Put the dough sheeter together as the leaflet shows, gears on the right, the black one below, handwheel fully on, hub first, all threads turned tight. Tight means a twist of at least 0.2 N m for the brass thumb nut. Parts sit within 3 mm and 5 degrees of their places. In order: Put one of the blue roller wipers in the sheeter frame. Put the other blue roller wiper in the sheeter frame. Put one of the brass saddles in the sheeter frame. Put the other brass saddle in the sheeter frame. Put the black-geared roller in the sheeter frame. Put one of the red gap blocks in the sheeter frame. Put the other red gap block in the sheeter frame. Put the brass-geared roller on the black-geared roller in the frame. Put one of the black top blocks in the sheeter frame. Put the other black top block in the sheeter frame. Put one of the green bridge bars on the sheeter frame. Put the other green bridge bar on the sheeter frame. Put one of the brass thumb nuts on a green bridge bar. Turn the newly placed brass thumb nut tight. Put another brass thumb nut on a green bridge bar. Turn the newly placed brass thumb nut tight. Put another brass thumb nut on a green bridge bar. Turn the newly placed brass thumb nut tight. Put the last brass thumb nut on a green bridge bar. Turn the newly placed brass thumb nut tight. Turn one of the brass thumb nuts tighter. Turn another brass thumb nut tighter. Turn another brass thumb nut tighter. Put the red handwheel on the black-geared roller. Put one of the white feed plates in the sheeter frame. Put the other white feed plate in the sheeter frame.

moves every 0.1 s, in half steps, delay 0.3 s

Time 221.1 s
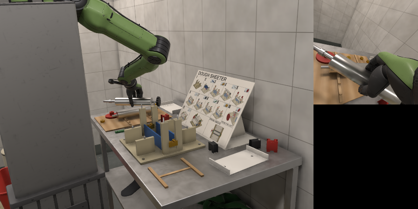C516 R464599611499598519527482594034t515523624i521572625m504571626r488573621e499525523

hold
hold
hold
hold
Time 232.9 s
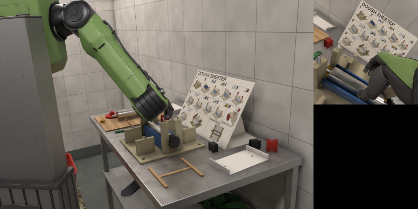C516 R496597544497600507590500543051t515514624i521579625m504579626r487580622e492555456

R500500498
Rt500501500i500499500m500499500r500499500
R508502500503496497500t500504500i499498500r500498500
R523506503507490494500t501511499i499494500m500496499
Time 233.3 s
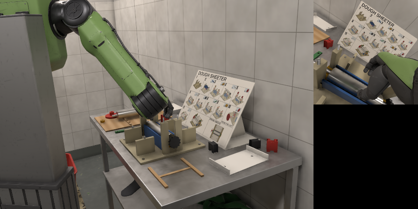C516 R497597544497600507590500543051t515514624i521579625m504579626r487580622e492556456

R538510506510482492500t500505500i500498500m500498500
R547512508512476491500t500499500
R551512510513474493500i500502500m500501500
R553514509511474494500i500501500
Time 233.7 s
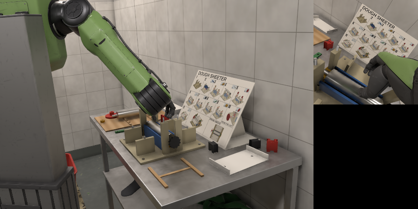C516 R501598545500599511586495550040t515521624i521575625m504576625r487578622e497549454

R555512509507474496500
R557510510508474498500
R560506512506474501500
R560502512505474503500
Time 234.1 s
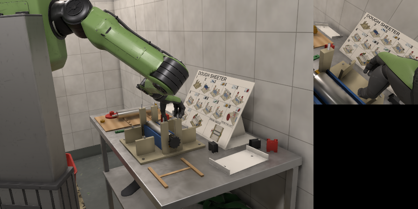C516 R513601548501598518574487565045t515517624i521577625m504577625r487578622e510533454

R559498510503474503500
R559496506503474503500
R557496500501476506500
R558496492499478506500
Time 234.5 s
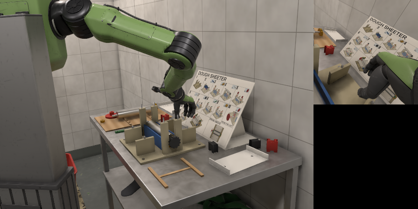C516 R526602551496598521560485579045t515517624i521577625m504577625r487578622e520517460

R555500480499480506500
R550506465499480506500
R544514446498480509500
R536520429498480509500
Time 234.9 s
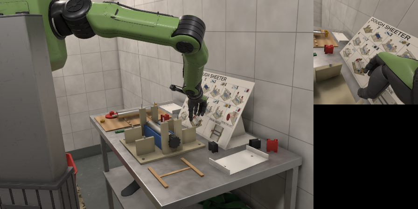C516 R539602550488597520546488588045t515517624i521577625m504577625r487578622e524509466

R533522415498482509500
R533520405497482507500
R536514400497484503500
R538506402496486501500
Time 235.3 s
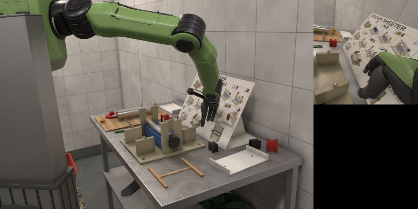C516 R547606536479596516534492594045t515517624i521577625m504577625r487578622e523510464

R544496409493488497500
R553484415491490494500
R565470433491492488500
R577458457490496484500
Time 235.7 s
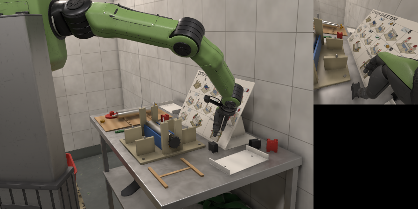C516 R556608515477597510523495597045t515517624i521577625m504577625r487578622e521511460

R582450483492500481500
R584446501493504479500
R583442513493506477500
R580440520493508477500
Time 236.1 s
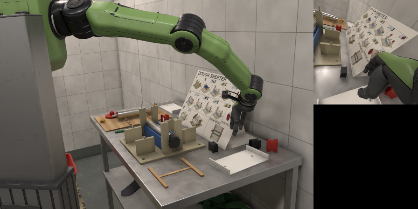C516 R573599504488599503519499598045t515517624i521577625m504577625r487578622e523508463

R578438520493510477500
R578436518493510475500
R571440516495510475500
R558446512495508478500
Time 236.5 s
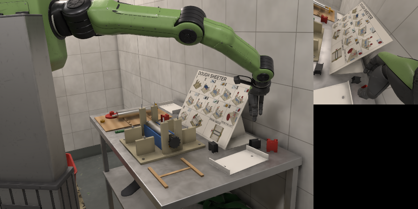C516 R589588507503600499524501597045t515517624i521577625m504577625r487578622e525504469

R543456509497506484500
R532466507498506488500
R517480504498504492500
R506492501
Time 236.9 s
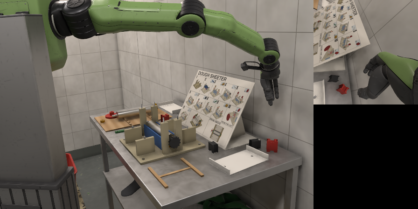C516 R605575511519598494530500595045t515517624i521577625m504577625r487578622e527498475

hold
hold
hold
hold
hold
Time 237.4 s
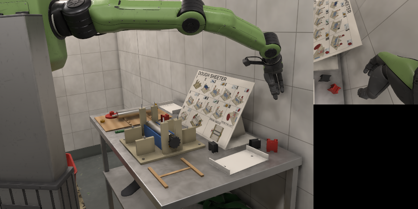C516 R608572512523597492533500595045t515517624i521577625m504577625r487578622e527497478

hold
R497502497
R497508497e500508500
R499518496e500520502
R500532498e500532502
R500542498e500540500
R500552498e500544498
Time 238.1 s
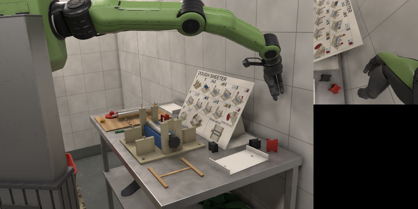C516 R608574512523597492533500595045t515517624i521577625m504577625r487578622e527499477

R500554498e500544498
R500548498e500544500
R500542498e500542500
R502544498e500542500
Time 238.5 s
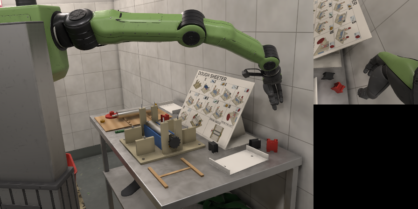C516 R608585512524597492533500594045t515517624i521577625m504577625r487578622e527508477

R502544500e500542502
R500546498e500542500
R500544498e500542500
R500546498e500544500
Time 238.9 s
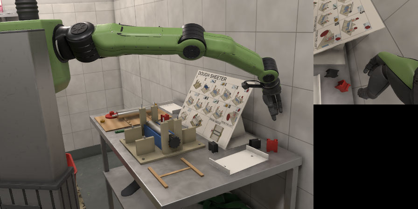C516 R608593512524597492533500594045t515517624i521577625m504577625r487578622e527516477

R502544498e500542500
R502544498e500542500
R500538498e500542502
R500528500e501536504
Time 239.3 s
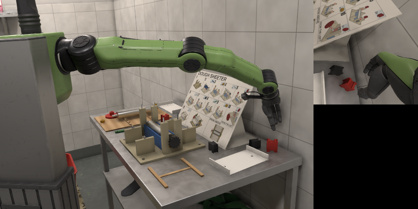C516 R608603512524597492533500594045t515517624i521577625m504577625r487578622e527526477

R500514500e501520504
hold
hold
R497500497
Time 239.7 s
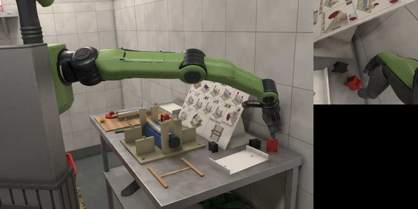C516 R608611512523597492533500595045t515517624i521577625m504577625r487578622e527536478

R497512497e500510500
R499528496e500526500
R500538498e500538500
R500540498e500540502
